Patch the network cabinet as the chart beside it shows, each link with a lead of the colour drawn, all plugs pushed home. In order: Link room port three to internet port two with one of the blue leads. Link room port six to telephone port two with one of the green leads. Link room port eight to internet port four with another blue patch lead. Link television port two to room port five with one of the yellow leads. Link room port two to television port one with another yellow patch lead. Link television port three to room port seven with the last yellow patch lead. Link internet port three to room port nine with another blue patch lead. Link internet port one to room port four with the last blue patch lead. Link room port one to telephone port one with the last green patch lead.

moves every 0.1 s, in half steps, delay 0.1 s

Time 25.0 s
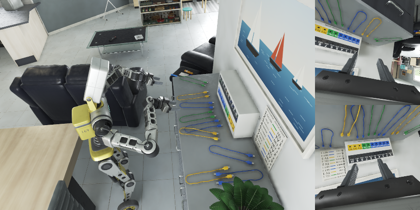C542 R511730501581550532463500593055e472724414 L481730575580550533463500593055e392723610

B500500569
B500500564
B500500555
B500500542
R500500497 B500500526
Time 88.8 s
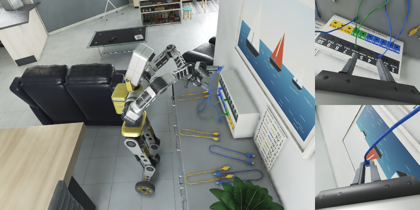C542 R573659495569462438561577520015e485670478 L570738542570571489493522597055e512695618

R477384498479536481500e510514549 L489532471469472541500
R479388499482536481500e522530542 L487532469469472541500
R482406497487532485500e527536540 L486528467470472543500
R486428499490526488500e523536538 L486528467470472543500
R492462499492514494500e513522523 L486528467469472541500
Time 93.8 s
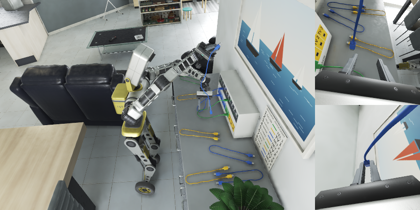C542 R567631495539443428573567486015e490678491 L560760512489571430401500516055e523723608

hold
hold
hold
hold
hold
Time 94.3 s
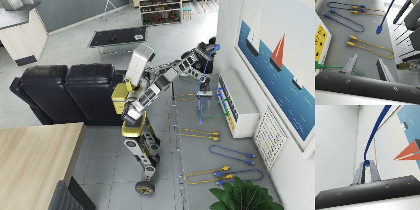C542 R567631495539443428573567486015e490678491 L560760512489571430401500516055e523723608

hold
hold
hold
hold
hold
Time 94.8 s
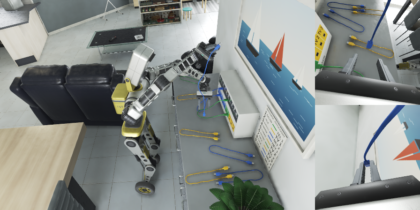C542 R567631495539443428573567486015e490678491 L560760512489571430401500516055e523723608

hold
hold
hold
hold
hold
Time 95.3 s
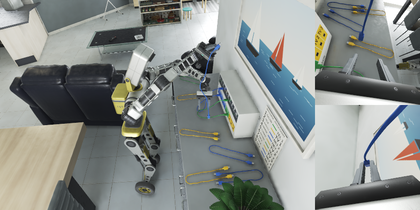C542 R567631495539443428573567486015e490678491 L560760512489571430401500516055e523723608

hold
hold
hold
hold
hold
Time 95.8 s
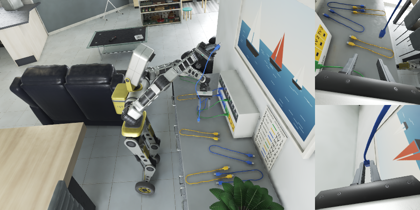C542 R567631495539443428573567486015e490678491 L560760512489571430401500516055e523723608

hold
hold
hold
hold
hold
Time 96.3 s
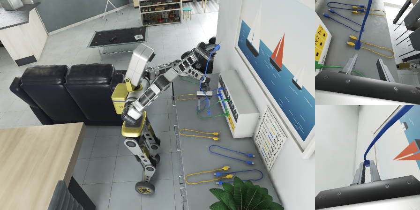C542 R567631495539443428573567486015e490678491 L560760512489571430401500516055e523723608

hold
hold
hold
hold
hold
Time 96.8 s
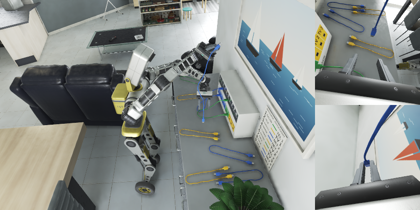C542 R567631495539443428573567486015e490678491 L560760512489571430401500516055e523723608

hold
hold
hold
hold
hold
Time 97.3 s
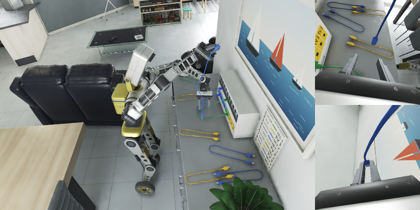C542 R567631495539443428573567486015e490678491 L560760512489571430401500516055e523723608

hold
hold
hold
hold
hold
